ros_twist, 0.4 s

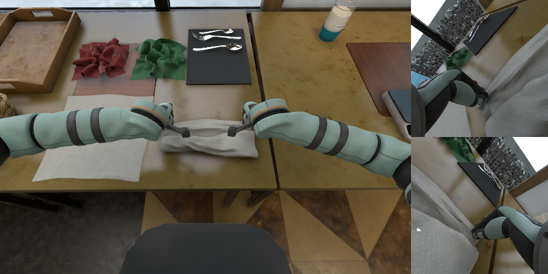R 486 -124 13, 1 -1 -100, 100 1 1, 0, tips 11 38 105, 17 41 105, 3 39 105. L 482 110 13, 0 0 -100, -100 -1 0, 0, tips 11 -33 105, 18 -39 104, 4 -41 106. Base. Head 0 52. Camera 161 0 543, 46 0 -89, 0 -100 0

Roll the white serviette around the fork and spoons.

right_twist: {linear: {x: 0.008, y: -0.003, z: 0.010}, angular: {x: 0.00, y: 0.00, z: 0.00}}
right_gripper: {position: 0.000}
right_thumb: {thumb_x: 0.000, thumb_y: 0.000, thumb_z: 0.000}
right_index: {index_x: -0.002, index_y: -0.004, index_z: -0.002}
right_middle: {middle_x: 0.000, middle_y: -0.003, middle_z: 0.000}
left_twist: {linear: {x: 0.008, y: 0.001, z: 0.010}, angular: {x: 0.00, y: 0.00, z: 0.00}}
left_gripper: {position: 0.000}
left_thumb: {thumb_x: 0.000, thumb_y: 0.000, thumb_z: 0.000}
left_index: {index_x: 0.000, index_y: 0.000, index_z: 0.000}
left_middle: {middle_x: 0.000, middle_y: 0.000, middle_z: 0.000}
cmd_vel: {linear: {x: 0.000, y: 0.000}, angular: {z: 0.000}}
head: {pan: 0.00, tilt: 0.00}
